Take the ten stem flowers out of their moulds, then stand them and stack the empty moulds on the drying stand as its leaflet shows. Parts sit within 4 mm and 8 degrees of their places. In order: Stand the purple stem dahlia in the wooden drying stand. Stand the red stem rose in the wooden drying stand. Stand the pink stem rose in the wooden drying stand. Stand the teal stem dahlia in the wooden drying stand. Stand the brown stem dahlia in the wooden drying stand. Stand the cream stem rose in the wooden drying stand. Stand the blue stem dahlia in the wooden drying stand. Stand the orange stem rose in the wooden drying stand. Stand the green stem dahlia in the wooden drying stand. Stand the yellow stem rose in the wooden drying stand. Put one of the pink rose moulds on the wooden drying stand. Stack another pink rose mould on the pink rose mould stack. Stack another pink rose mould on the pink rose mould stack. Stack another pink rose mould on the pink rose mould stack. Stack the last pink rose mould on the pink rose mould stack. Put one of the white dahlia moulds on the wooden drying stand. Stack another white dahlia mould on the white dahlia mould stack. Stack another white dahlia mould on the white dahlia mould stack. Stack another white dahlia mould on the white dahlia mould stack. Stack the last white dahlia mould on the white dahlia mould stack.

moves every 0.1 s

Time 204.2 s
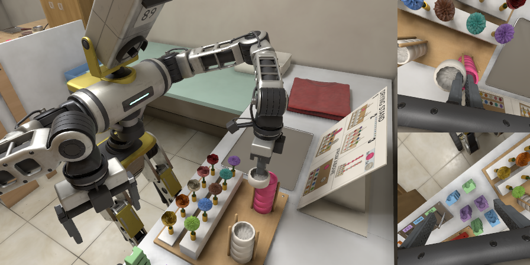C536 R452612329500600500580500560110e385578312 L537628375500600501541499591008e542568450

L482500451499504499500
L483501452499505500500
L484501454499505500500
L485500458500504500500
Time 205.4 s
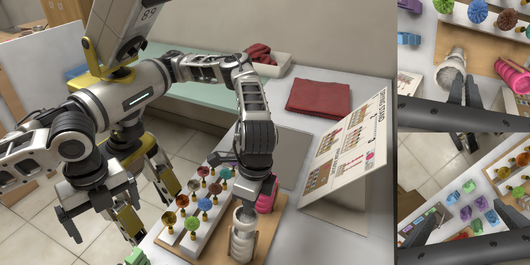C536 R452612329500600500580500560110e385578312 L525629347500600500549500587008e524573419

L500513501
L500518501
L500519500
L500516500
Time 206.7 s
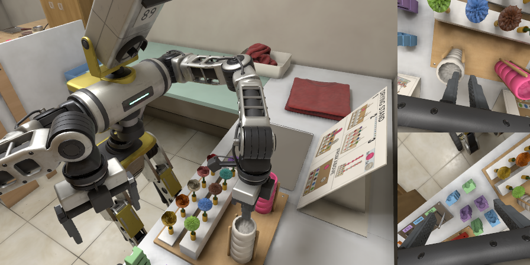C536 R452612329500600500580500560110e385578312 L525633348500600500549500587020e527574422

L503477538500498500500e520477537
L504486547500497500500
L504492551501497500500
L504493552501497501500
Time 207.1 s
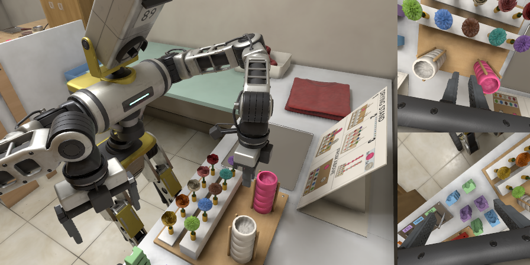C536 R452612329500600500580500560110e385578312 L528624366501600499546500589020e537566440

L504493552500497501500
L504492552500497500500
L504493552501497500500
L504493552501497501500e503496550
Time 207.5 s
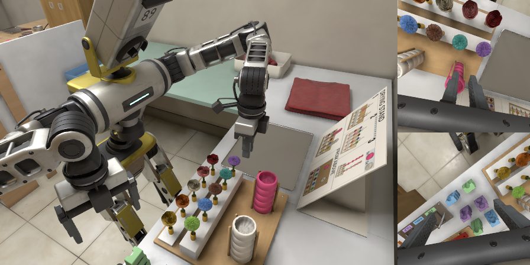C536 R452612329500600500580500560110e385578312 L530621388501600499542501591020e543564463

L505493552501497501500
L505493552501497500500
L504493552501497500500
L504492551501497500540
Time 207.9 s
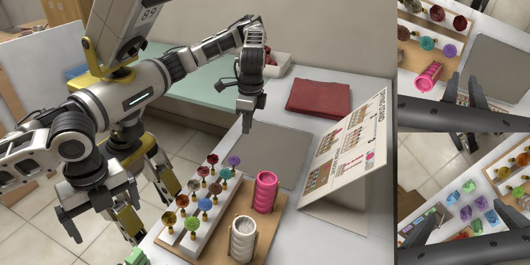C536 R452612329500600500580500560110e385578312 L533617414501600499537500593020e542565486

L504493552501498501540
L505493551500498501540e483513550
L505493549500497500540
L504494545501497500540
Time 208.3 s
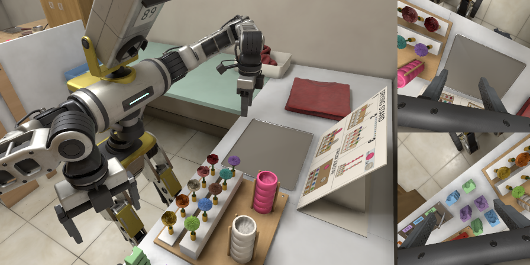C536 R452612329500600500580500560110e385578312 L535614436500600499534501594060e536571508

L503495534501498500540
L502497522501499500540
L501499511501500500540
L501499504501500500524
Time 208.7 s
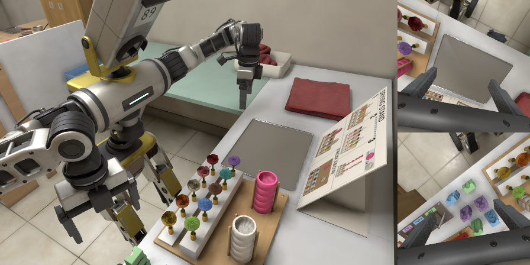C536 R452612329500600500580500560110e385578312 L536612447500600499532500595100e531576517

hold
hold
hold
hold
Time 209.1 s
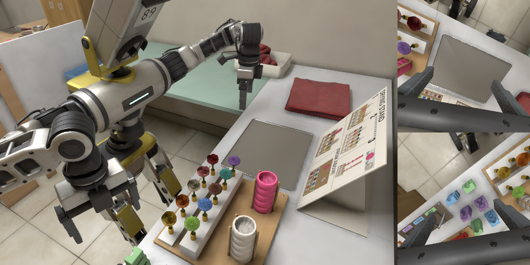C536 R452612329500600500580500560110e385578312 L536612447500600500532500595110e531576516

hold
hold
hold
hold
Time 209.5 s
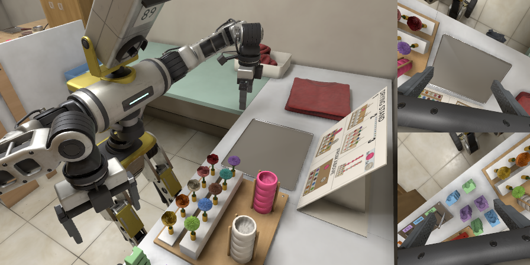C536 R452612329500600500580500560110e385578312 L537612447500600500532500595110e531576516

done
